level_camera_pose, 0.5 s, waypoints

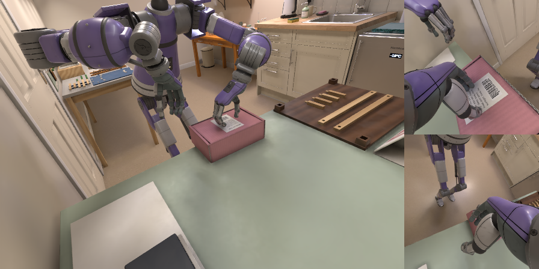R -152 288 577, -13 94 -32, 35 34 87, 51, tips 15 13 124, 21 80 125, 4 80 126, -13 80 122. L 43 377 650, 6 100 3, 92 -7 39, 47, tips 15 -16 124, 21 -78 125, 4 -78 126, -12 -78 121. Base. Camera 1261, -8 56 83, 99 14 0
R462572394487594468535534587051t500500500i500500500m500500500r500500500 L511594412506600503592493539047t500500500i500500500m500500500r500500500 B500500500

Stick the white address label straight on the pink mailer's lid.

Ri500500501 L514597407506600503592493539048i500500499
